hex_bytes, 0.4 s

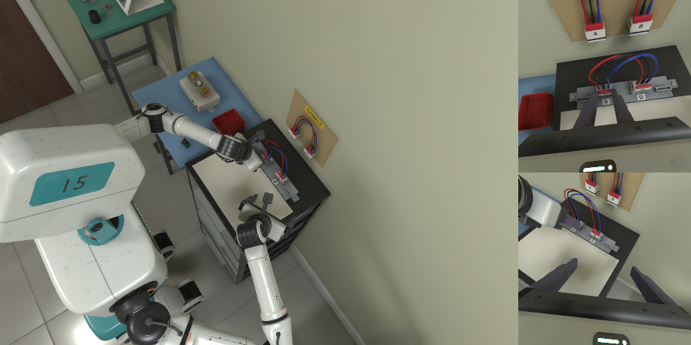R 132 1021 353, 32 79 53, 86 0 -51, 128. L 107 1086 573, 47 82 32, 57 0 -82, 33. Base. Camera 1128, 8 90 42, 100 -8 0

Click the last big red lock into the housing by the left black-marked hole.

8008008008008008000007F67FB7D4800800800A45800800800
